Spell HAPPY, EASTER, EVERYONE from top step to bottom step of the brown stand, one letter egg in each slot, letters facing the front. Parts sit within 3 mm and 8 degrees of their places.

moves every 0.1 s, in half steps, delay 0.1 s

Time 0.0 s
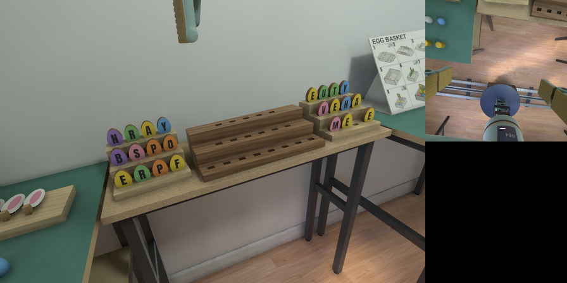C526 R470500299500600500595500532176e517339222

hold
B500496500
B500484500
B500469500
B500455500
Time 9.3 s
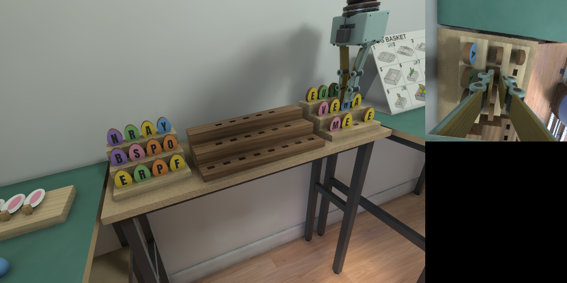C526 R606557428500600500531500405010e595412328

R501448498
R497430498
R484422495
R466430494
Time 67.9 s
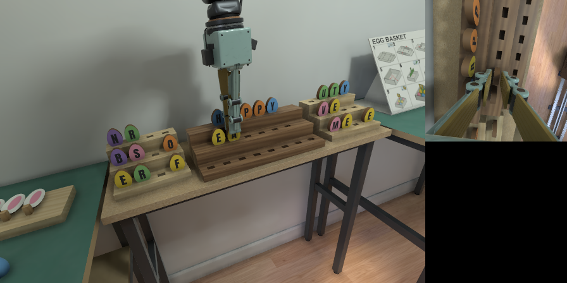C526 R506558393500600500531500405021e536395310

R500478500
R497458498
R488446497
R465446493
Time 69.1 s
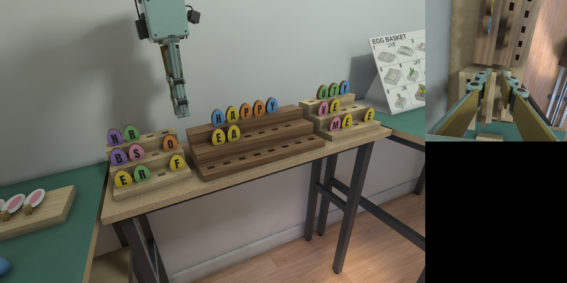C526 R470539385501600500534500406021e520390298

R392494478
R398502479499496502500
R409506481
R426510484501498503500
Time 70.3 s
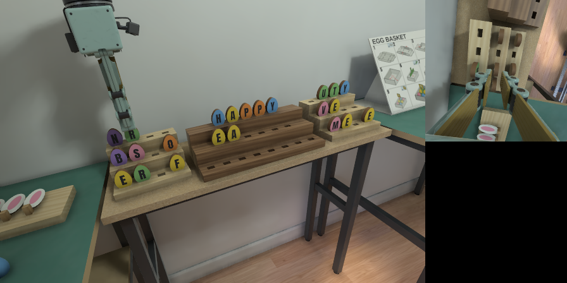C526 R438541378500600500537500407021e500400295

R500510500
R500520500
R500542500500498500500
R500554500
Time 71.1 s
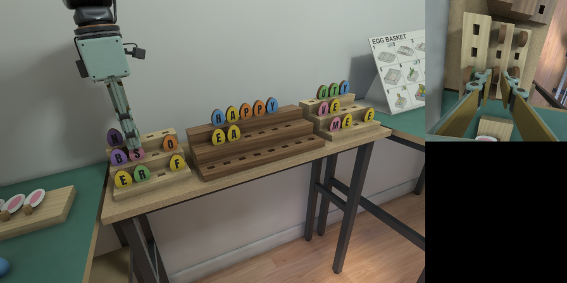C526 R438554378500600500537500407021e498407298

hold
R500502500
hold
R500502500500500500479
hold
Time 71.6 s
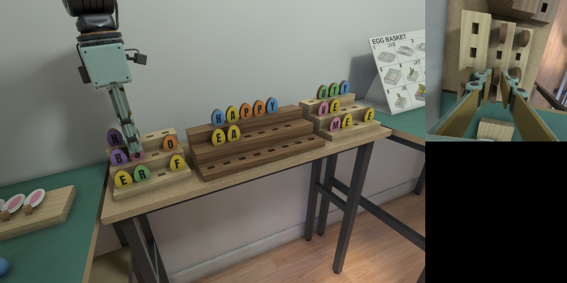C526 R438557378500600500537500407021e497408299

hold
hold
hold
hold
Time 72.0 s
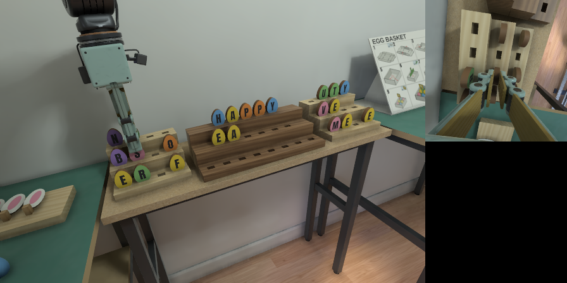C526 R438558378500600500537500407010e497408299

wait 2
R500490500
R500476500
R506454501
R514438504
R540430507
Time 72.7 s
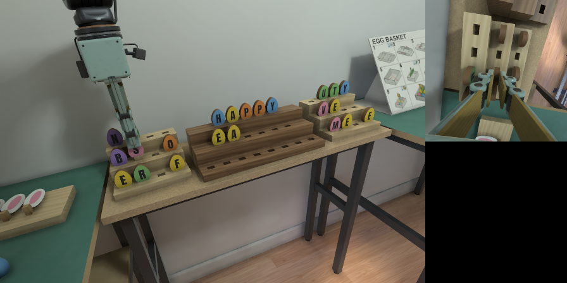C526 R439553378500600500537500407010e498405298

R563434515498502499500
R585444521
R596452522498504499500
R602464521
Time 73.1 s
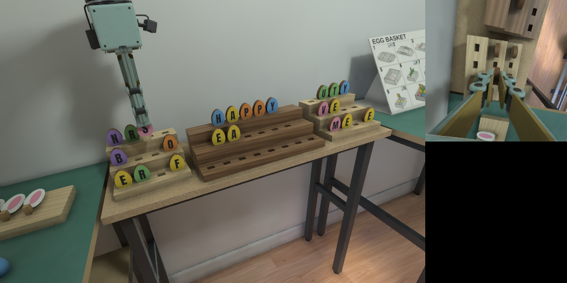C526 R450540381500600501537501407010e507395296

R605470523
R606480526499502497500
R606486526
R607492524499504497500
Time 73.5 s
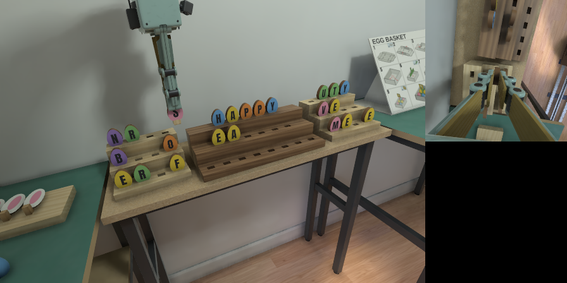C526 R472533386499600500535501406010e521388296

R608498525
R608504525
R607514524499502497500
R604526525499504497500
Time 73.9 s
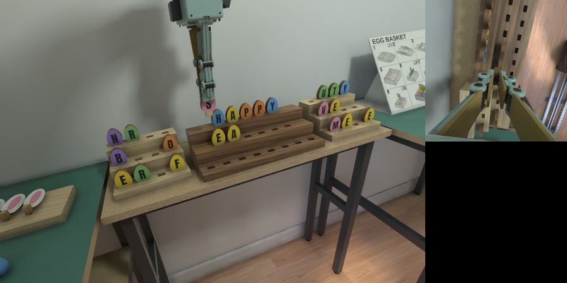C526 R494533391499600500534500406010e533384299

R599538522
R579552517501502498500
R557560513
R530560508
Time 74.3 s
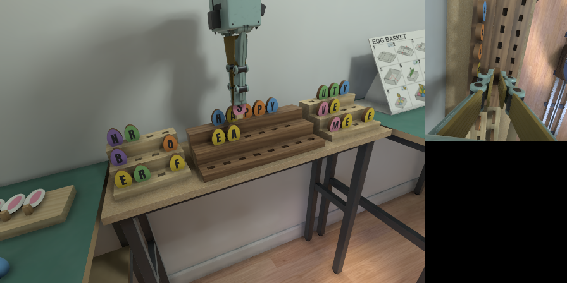C526 R513540395499600499532500405010e543386305

R512556503
R501540498
R498522499
R498508499
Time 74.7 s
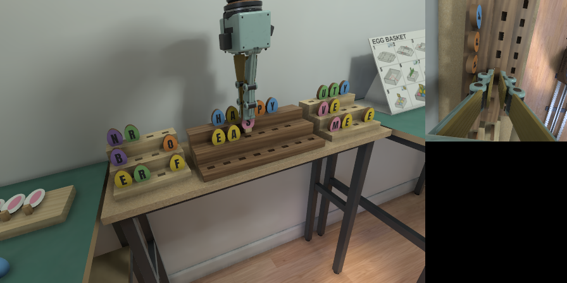C526 R518551396500600500532500405010e544391309

hold
R500502500
hold
hold
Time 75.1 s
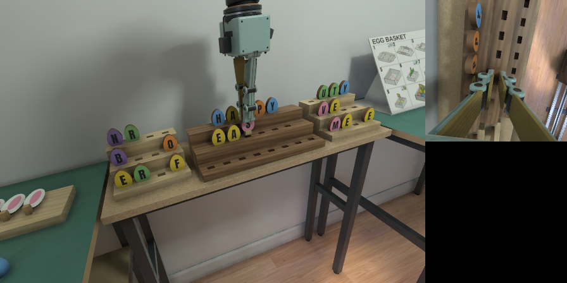C526 R517552396500600500532500405010e543392310

R500504500
R500508500
R500512500
R500512500
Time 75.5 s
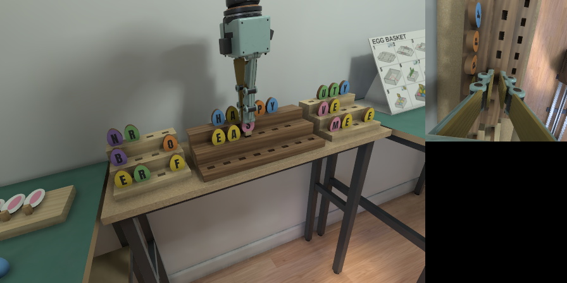C526 R518553396500600500532500405010e543392310

R499512502
R499512502
R500510500
R500510500
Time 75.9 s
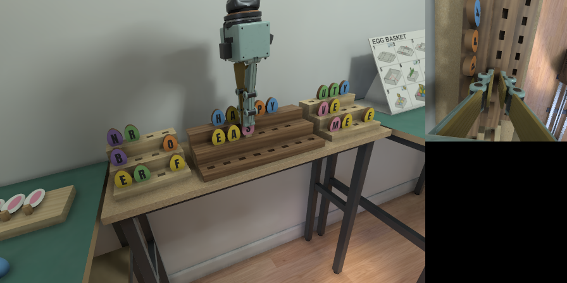C526 R517556396500600500532500405010e543394311

R500508500
R500506500500500500510
hold
hold
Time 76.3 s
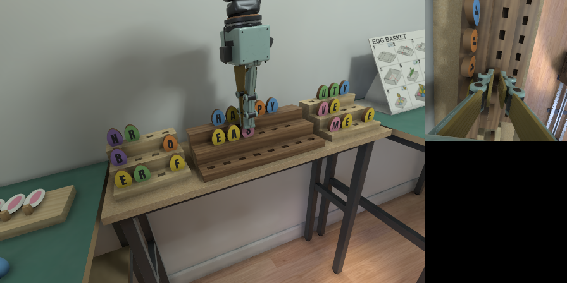C526 R517558396500600500531500405010e543395312

hold
hold
hold
hold
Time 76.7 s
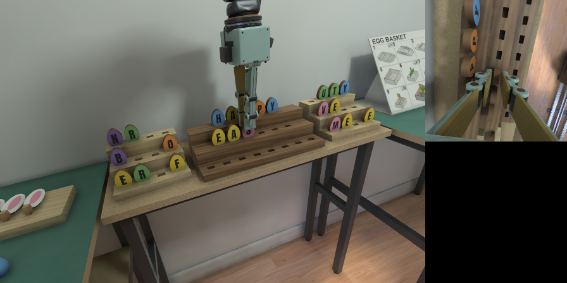C526 R517558396500600500532500405021e543395312

hold
hold
hold
R500490500
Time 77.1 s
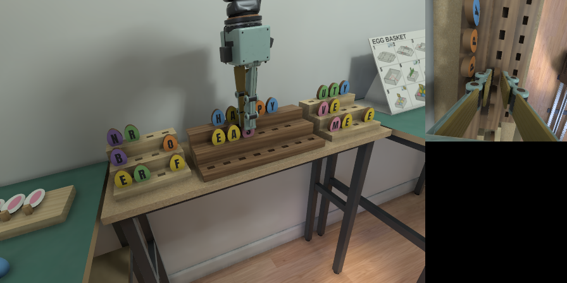C526 R517558396500600500532500405021e543395312

R500476500
R503454502
R510442506
R534440518
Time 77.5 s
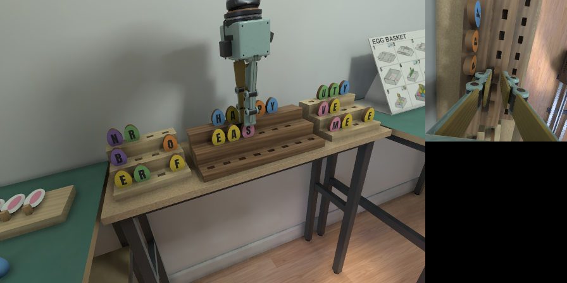C526 R518553396500600500532500405021e544392310

R559448530
R581458544
R592468548
R598474554
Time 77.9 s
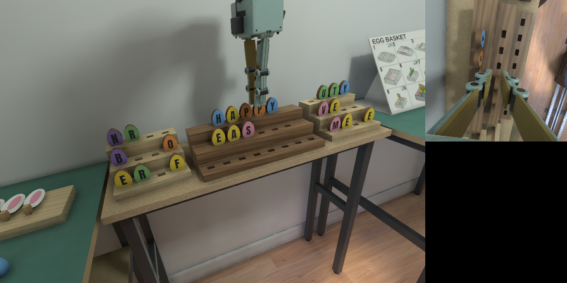C526 R528542402500600500532501405021e551388309

R600480555
R601482553
R601486553
R601488553
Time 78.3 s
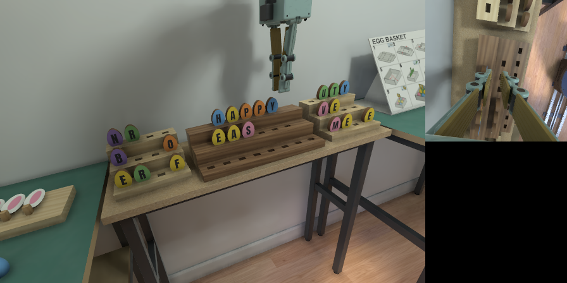C526 R548537413499600499532500405021e563391313

R601492553
R601494553
R601496553
R602502556
